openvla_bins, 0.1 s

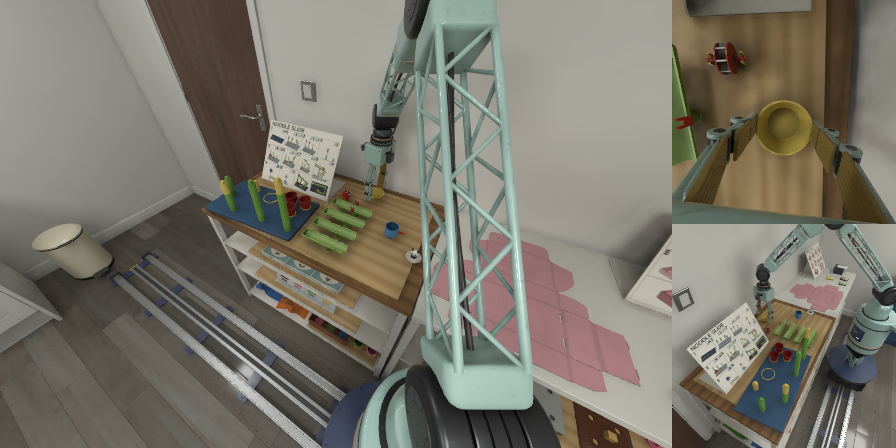R 183 -157 1067, 0 73 69, 65 -52 55, 88. Base. Head -20 43. Camera 666, 0 -73 -68

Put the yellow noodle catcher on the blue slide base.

128 125 125 128 128 128 124 128 128 128 128 128
